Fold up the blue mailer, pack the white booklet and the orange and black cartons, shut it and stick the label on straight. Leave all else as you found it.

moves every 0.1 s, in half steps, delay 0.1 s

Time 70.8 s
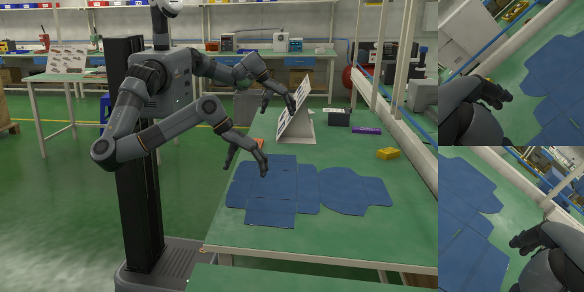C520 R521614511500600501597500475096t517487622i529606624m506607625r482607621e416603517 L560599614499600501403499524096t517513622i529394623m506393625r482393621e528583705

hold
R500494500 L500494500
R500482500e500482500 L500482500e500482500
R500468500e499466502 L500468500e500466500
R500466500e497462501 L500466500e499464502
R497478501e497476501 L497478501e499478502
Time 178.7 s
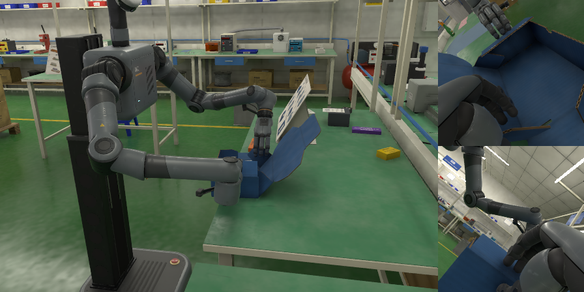C520 R510634539511566574509425566026t518530622i526571625m506573625r486566621e425591486 L540637603494600501512500599044t517483624i526423625m506423624r485423621e476601675

Lt500495500i500505500
Lt500496500i500505500m500505500r500505500
Lt500496500i500505500m500505500r500505500
Lt500496500i499505500m500505500r500505500
Lt500496500i499505500m500505500r500505500
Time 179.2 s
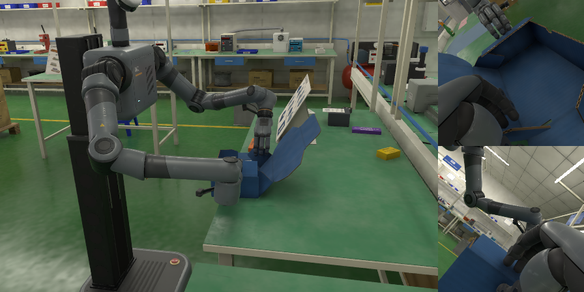C520 R510634539511566574509425566026t518530622i526571625m506573625r486566621e425591486 L540637603494600501512500599031t517477624i526431625m506430624r485430621e476601675

Lt500496500i499505500m500505500r500505500
Lt500496500i499506500m500505500r500505500
Lt500496500i499506500m500505500r500505500
Lt500495500i499506500m500505500r500505500
Lt500495500i499506500m500505500r500505500
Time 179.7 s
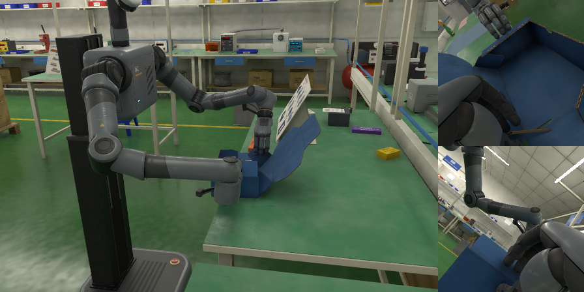C520 R510634539511566574509425566026t518530622i526571625m506573625r486566621e425591486 L540637603494600501512500599015t517471624i525440625m506438624r486438621e476601675

Lt500498500i499506500m500505500r500501500
L502502501t500501500i499506500m500505500
Lm500505500r500500499
L502502501i500503499m500505500
Lt501487497i499506497m500502499r500502499
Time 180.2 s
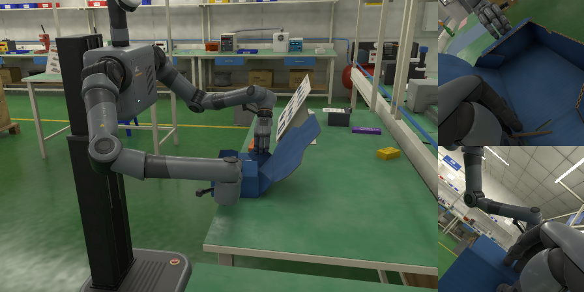C520 R510634539511566574509425566026t518530622i526571625m506573625r486566621e425591486 L540637603494600501512500599008t517470624i524447625m506445625r486439621e476601675

Lt502479494i499509496m500502498
Lt502476491i499510495m500504496r500503499
Lt503478491i499511495m500508495r500505498
Lt503478491i499513494m500509495
Lt503477490m500510495
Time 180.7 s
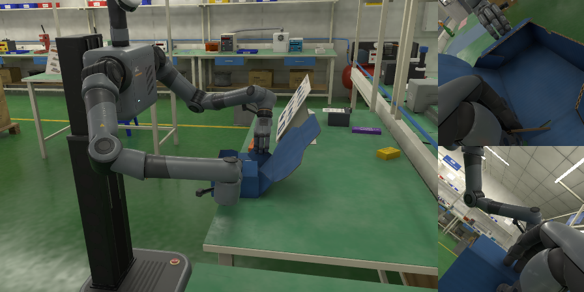C520 R510634539511566574509425566026t518530622i526571625m506573625r486566621e425591486 L539637603494600501512500599000t517464623i524451623m506444624r486439621e476601675

Lt504476490i499514493m500511495
L502502496500498496500
L495502484501496489500
L486504470503492481500
L480508469505488473500i499514493m500508496r500502500
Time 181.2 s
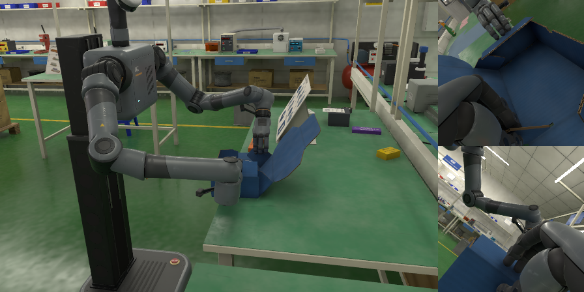C520 R510634539511567574509425566026t518530622i526571625m506573625r486566621e425591486 L538637600502600501509498600000t517464623i524452623m506448623r487443619e474602675

L476514477505488469500
R502512501 L476516485503488468500i499515492m500504497
R502514501 L476518490499490466500
L476522494498494465500
R502514501498500504500 L477524497499498463500
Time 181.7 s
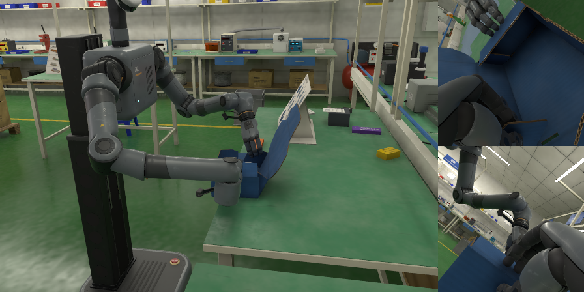C520 R510635539511567574509426566025t518530622i526571625m506573625r486567621e425591486 L532639596532595504498496600000t518463622i524450624m506449622r487443620e460609681

L479524501499498463500t502477491i499518492m500503499r500501500
Rr500499500 L481526502498500465500
L481526502496500464500
R502514501 L483524503497500467500
L490516502499502479500
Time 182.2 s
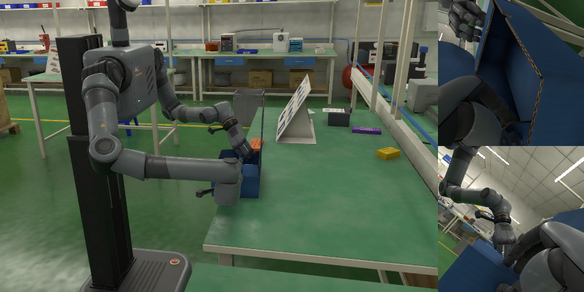C520 R510635539511567574509425566025t518530622i526571625m506572625r486568621e425592486 L528643596559581502497500600000t517463623i524450624m506449623r487444620e445612685

R500512500
R500512500 L499510497
R500514500
hold
R502512501492498503500 Li499518490r500501500
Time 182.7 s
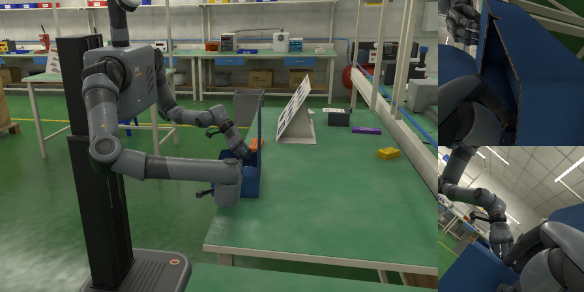C520 R510636539511567574509425566025t518530622i526571625m506572625r486568621e425592486 L527643596564577501497501600000t516464623i524450624m506449623r487444620e440613685

R506510501479496505500
R511510501468494506500
R514510503463494506500
R515510501463496506500
R512512499463496506500e518462482
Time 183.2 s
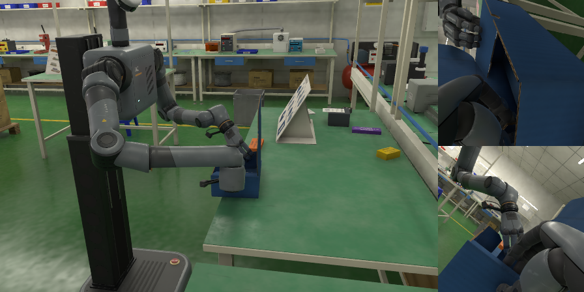C520 R512636540506581558507442581025t518530622i526571624m506571624r486568621e427587484 L527643597564577501497501600000t516464623i524450624m506449623r487445620e440613685

R509514500461498505500
R506516501461500505500 Lt504477490i498519490m500502499r500501500
R504518502462500503500
R502518501467500503500
R499512497480502503500t500502500i500496499m500497500
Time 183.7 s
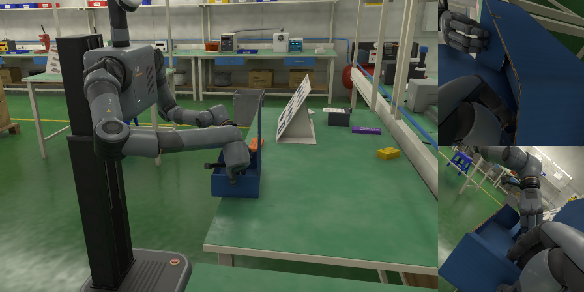C520 R513639540502596529507471596024t518530622i526571624m506570624r486567621e432579480 L527643597564577501497501600000t517464623i524450624m506449623r487446620e440613685

Rt500503500i500495500r500498499
Rt500504499i500495499
Rt500505499i500495499m500497499
R501500498500500500500t500506499i500494499m500496499 L501500498500500500500
Rt500507499
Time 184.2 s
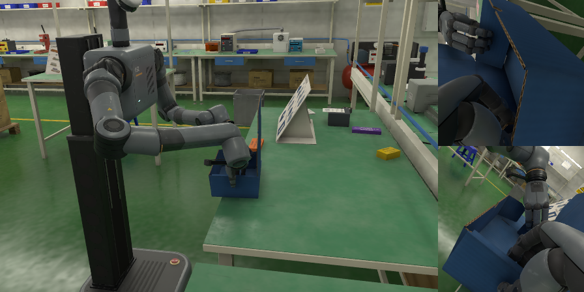C520 R513640540501597523508477597019t518532622i525568624m506567624r486566621e432577480 L527643596564577501497501600000t517464623i524450624m506449623r487446620e440613685

Rt501508498i500494499m500496499
Rt501510497i499493498m500496499 L500502500
Rt501511497i499492498m500495499r500499500
R501500503t501508498i499493499m500497500 Li498520490m500501500r500501500
R503500504498500499500t500503500i500497500m500499500r500500501
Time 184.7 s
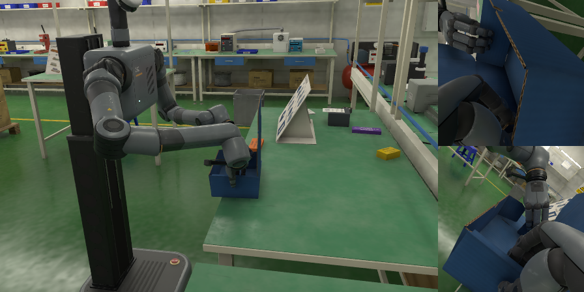C520 R513640540501597523508477597014t517534622i525565624m506565624r486565620e432577479 L528643596564577501497501600000t517464623i524450624m506449623r487446620e440613685

R504500506492500498500t500501500i500499500
R503504508485500499500t500499500i500501500m500501500
R503514508477500502500t500499500r500499500
R502524505474500502500 L500502500
R501526503479500501500t500499500
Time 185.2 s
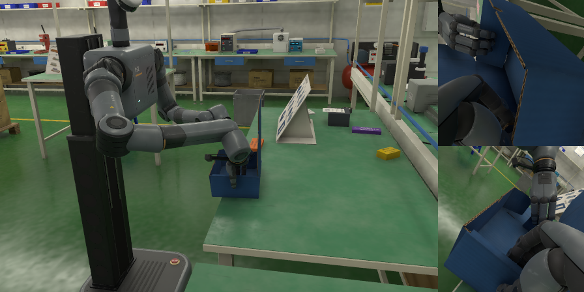C520 R513642541500600508508492599021t517529623i525567625m506566624r486565621e435575480 L528643596564577501497501600000t517464623i524451624m506448624r487447620e440613685

R500526500487500500500i500499500
R498528499491500500500i500500499 L501502498
R498524499
R500514500497500501500 Lt503477491i498520489r500501500
Ri500500501
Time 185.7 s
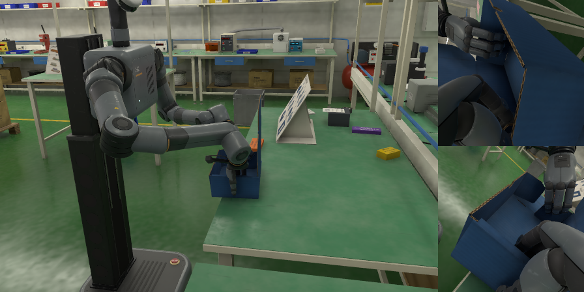C520 R513647541500600501508499600022t517528623i525567624m506566624r486565621e436577481 L527643596564577501497501600000t517464623i524451624m506448624r487447620e440613685

hold
hold
Rt500503500i500498500m500500501r500499500
R500500496t501512497i500494498m500499500r500498499
Rt502522493i499489496m500495498r500497499
R500500496t503527490i499485495m500492497r500496499
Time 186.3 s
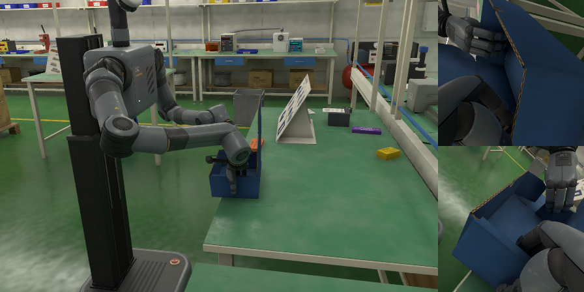C520 R513648540500600500508500600015t517533622i525565624m506565624r486563621e436577481 L528643596564577501497501600000t517464623i524451624m506449623r487448620e440613685

R501498498t503523491m500493497
Ri499487496m500493498r500497499
R502498501i499488496m500494498
R502496501t503517493r500498500
Ri499488496m500494498 L500502500i498520488m500499500r500501500
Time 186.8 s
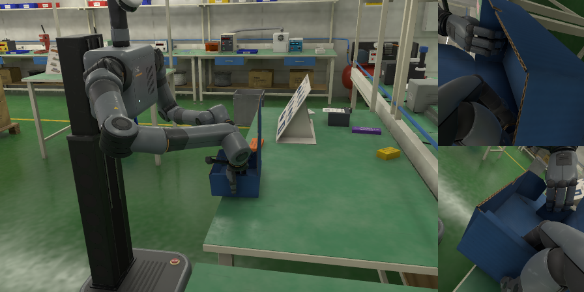C520 R513648539500600500508500600004t517540621i525561623m506561623r486560620e436576481 L528643596564577501497501600000t517465623i524451624m506449623r487448620e440613685

R501498498t503518492
R500498496t503519492i499487496r500497499
Li498520489m500505497r500501500
R501498498
R501498498
